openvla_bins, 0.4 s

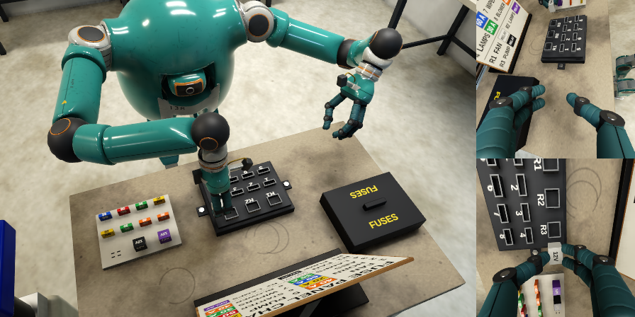R -48 106 816, 2 67 74, 35 70 -63, 15, tips 0 -16 144, 12 16 146, -12 16 146. L 249 -77 902, -43 84 34, -44 -52 73, 32, tips 0 25 145, 12 -24 147, -12 -24 147. Base. Camera 814, 1 -61 -79

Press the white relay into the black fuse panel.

197 109 145 128 128 128 1 128 128 128 128 128 128 128 128 128 128 128 128 128 128 128 66 128 128 128 128 128 128 128 128 128 128 128 128
